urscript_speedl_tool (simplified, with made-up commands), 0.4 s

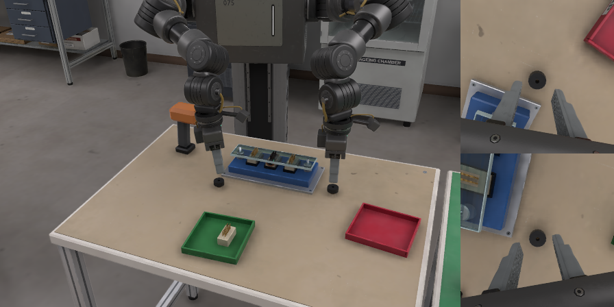R -61 675 1085, 12 99 -2, 9 -3 -100, 41. L 228 682 1034, 0 100 0, -22 0 -98, 41. Camera 744, -2 51 86, 100 5 0

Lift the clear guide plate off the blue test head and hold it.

right: speedl(in_tool([0.091, -0.036, -0.043, -0.17, 0.50, 0.42]), a=5)
right: rq_move(84)
left: speedl(in_tool([0.001, -0.001, -0.016, 0.01, 0.00, 1.25]), a=5)
left: rq_move(160)
